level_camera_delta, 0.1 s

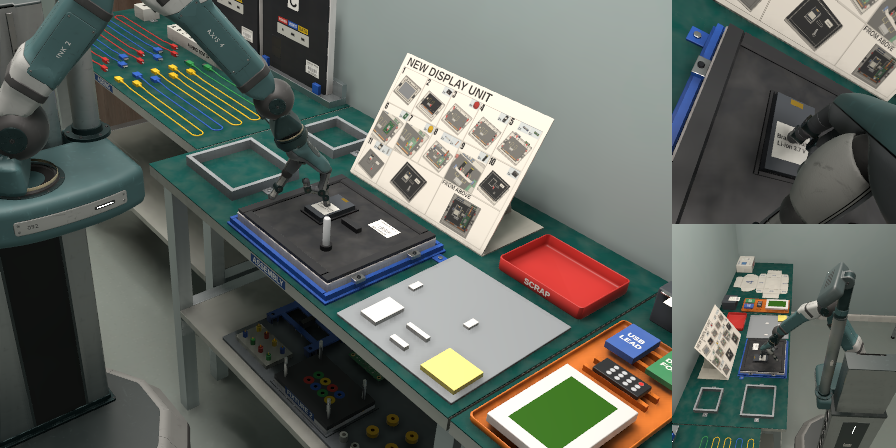R -33 828 1413, -23 97 -6, 94 24 24, 71, tips 15 -13 123, 15 104 124, 6 43 74. Base. Camera 900, 2 53 85, 100 -4 0

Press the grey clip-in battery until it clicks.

R496520494497501512503i502508497m500500499 B500500500
